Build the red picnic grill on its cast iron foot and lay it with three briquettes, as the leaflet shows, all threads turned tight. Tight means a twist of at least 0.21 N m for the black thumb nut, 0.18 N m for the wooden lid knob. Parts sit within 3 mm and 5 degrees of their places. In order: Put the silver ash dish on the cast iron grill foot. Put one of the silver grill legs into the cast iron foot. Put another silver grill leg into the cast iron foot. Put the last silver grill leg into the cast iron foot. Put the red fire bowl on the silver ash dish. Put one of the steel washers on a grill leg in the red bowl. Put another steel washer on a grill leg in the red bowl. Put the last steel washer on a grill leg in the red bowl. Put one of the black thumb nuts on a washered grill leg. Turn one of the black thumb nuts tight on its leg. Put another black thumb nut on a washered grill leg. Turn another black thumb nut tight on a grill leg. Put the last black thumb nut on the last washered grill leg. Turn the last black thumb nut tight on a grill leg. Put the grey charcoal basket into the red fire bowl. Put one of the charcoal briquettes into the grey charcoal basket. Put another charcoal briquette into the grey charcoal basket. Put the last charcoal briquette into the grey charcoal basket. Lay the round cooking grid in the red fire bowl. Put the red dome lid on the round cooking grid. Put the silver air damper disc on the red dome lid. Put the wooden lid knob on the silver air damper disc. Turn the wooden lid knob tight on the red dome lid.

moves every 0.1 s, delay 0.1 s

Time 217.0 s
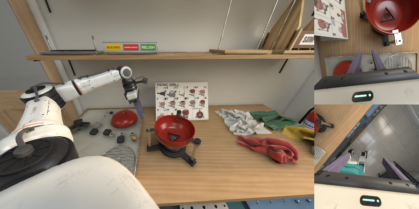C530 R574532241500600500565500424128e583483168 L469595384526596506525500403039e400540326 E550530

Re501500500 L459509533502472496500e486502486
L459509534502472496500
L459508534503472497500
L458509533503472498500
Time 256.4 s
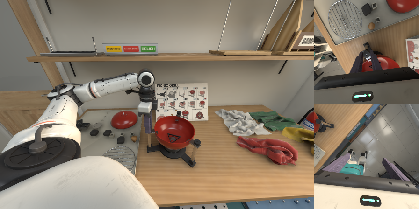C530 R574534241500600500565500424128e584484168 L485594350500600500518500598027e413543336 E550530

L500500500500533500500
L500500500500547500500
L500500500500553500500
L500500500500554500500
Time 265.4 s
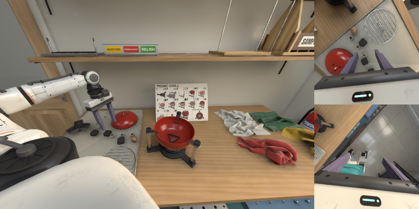C530 R574535241500600500565500424128e584484168 L423599364513599496469500405065e382536298 E550530

L451509513500473498500e495505488
L452509513500473498500e496506490
L452510513500473498500
L451510514501472498500
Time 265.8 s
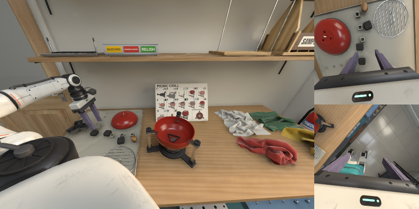C530 R574535241500600500565500424128e584484168 L401604370517598501511500401065e381538294 E550530

L450509514501472499500
L451508514501473499500
L451509515502473498500
L450509515502473499500
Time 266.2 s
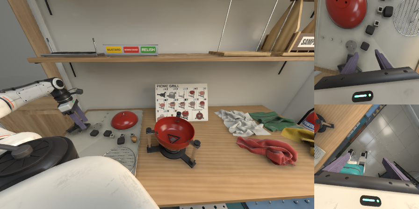C530 R574535241500600500565500424128e584484168 L379608376518598510552499414065e381540296 E550530

L452510514502473499500
L455512513502473499500
L461514512502476500500
L474514509502483500500
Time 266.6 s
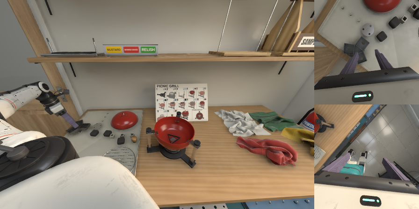C530 R574535241500600500565500424128e584484168 L358613381515597520582499443065e384543303 E550530

L486512506502490501500
L495506503501495501500
L499501501
hold
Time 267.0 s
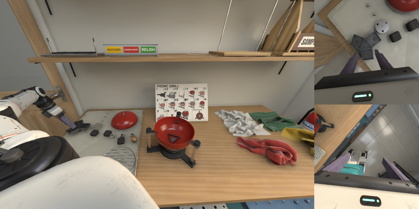C530 R574535241500600500565500424128e584484168 L352617383512597523589500455065e385545304 E550530

hold
L501511500500501500500
L501521500
L501523501500501500500
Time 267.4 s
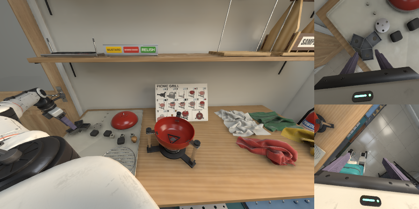C530 R574535241500600500565500424128e584484168 L352622383512597523589500454065e385547305 E550530

L501519500
L500511500
hold
hold
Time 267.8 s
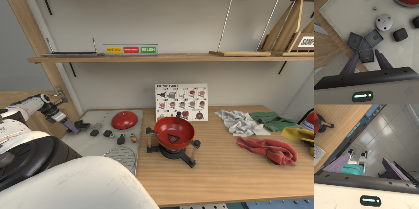C530 R574535241500600500565500424128e584484168 L353627383512597523589500454065e386550306 E550530

L500500499500501500476
hold
hold
hold
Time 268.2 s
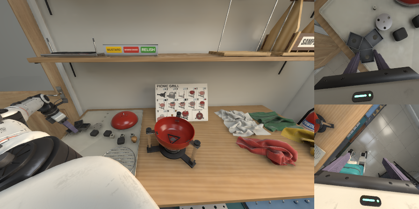C530 R574535241500600500565500424128e584484168 L353627383512597523588500453053e386550306 E550530

L500498500
L500489500
L502479500
L515475500500503500500
L530476499500506500500
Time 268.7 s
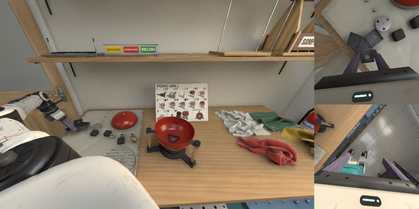C530 R574535241500600500565500424128e584484168 L354621383512597523588500453053e384546303 E550530

L543480499500507500500
L550484498500507499500
L552486498500507499500
L552486499500508498500
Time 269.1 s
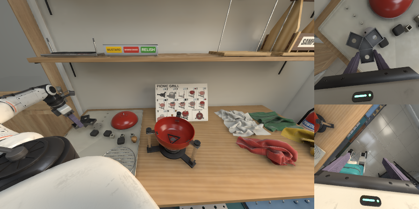C530 R574535241500600500565500424128e584484168 L373613382513597521583501444053e381541295 E550530

L553486499500508498500
L553487498500507499500
L552487498500507499500
L552486498500508499500
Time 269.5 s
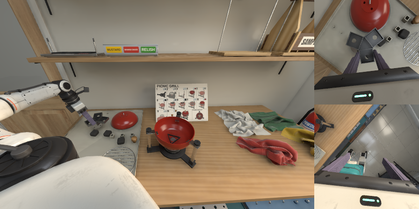C530 R574535241500600500565500424128e584484168 L396607382516597519576500435053e381538294 E550530

L552486498500508499500
L552486496500507499500
L551486494500507499500
L551486493500508499500
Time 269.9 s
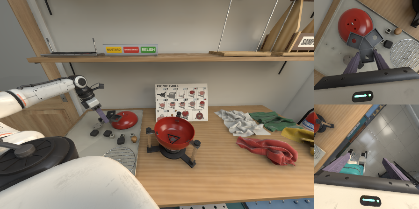C530 R574535241500600500565500424128e584484168 L419601381518597517568500426053e383537299 E550530

L551486491500508499500
L550486490500507499500
L550486488500507499500e509505518
L550486486500508499500
